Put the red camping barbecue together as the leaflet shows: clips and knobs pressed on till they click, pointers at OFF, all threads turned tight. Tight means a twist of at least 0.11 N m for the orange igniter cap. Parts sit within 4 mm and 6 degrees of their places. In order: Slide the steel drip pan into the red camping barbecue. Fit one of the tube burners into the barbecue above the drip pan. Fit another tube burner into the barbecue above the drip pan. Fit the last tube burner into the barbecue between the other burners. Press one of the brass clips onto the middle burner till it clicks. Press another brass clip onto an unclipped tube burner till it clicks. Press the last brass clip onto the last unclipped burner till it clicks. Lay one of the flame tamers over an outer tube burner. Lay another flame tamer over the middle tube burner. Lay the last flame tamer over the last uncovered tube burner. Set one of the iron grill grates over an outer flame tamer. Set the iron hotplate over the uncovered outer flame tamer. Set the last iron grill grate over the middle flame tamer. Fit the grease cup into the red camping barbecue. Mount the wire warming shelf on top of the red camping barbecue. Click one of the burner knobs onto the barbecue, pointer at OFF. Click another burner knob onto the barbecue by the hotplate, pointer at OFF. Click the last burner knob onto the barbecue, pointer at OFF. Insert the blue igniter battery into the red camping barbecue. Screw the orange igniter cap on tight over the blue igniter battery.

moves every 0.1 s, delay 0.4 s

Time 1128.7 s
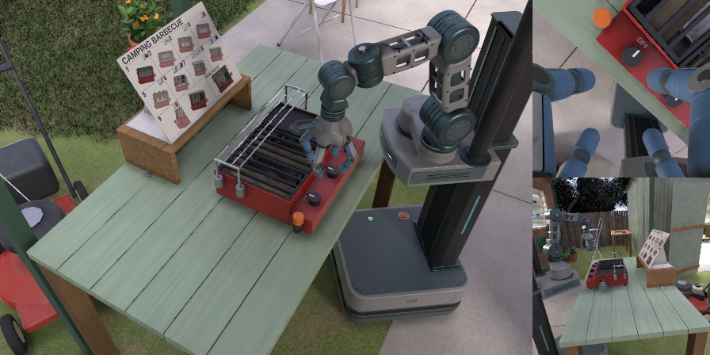C545 R538725487500600500551500586074t500453658i547500657m500547657r453500658e606645508

hold
hold
hold
hold
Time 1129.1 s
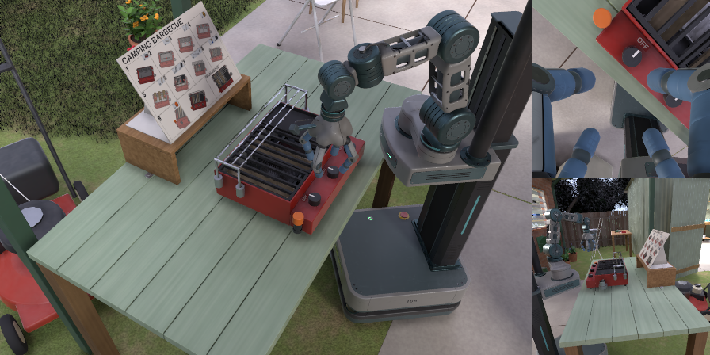C545 R538725487500600500551500586074t500453658i547500657m500547657r453500658e606645508

done
